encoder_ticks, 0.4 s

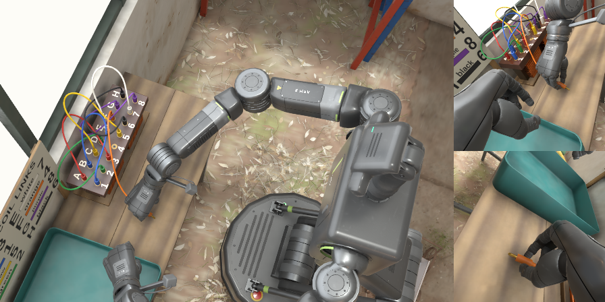R joints 77 3 -91 62 86 -44 -22, 526 137 25, 4 -1 -100, 23 97 0, 1, tips 15 35 124, 16 58 125, 6 44 65, -10 41 57, -22 41 53. L joints 77 70 -77 96 114 -50 -27, 494 284 157, -4 -25 -97, -71 69 -15, 8, tips 15 -30 124, 15 -64 126, 6 -44 74, -10 -41 66, -21 -39 60. Torso joints 256. Base. Camera 341 439 1509, 1 -35 -94, -94 -32 10
2921,2081,1016,2759,3026,1543,1800,1,15,35,124,16,58,125,6,44,65,-10,41,57,-22,41,53,2928,2847,1175,3145,3346,1478,1743,8,15,-30,124,15,-64,126,6,-44,74,-10,-41,66,-21,-39,60,256,0,0,2048

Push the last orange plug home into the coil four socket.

3012,2154,958,2948,2848,1580,1972,0,16,45,121,17,49,121,6,45,63,-10,41,57,-22,41,51,2928,2847,1175,3144,3346,1478,1743,9,15,-30,124,15,-64,126,6,-44,74,-10,-41,65,-21,-39,60,256,0,0,2048
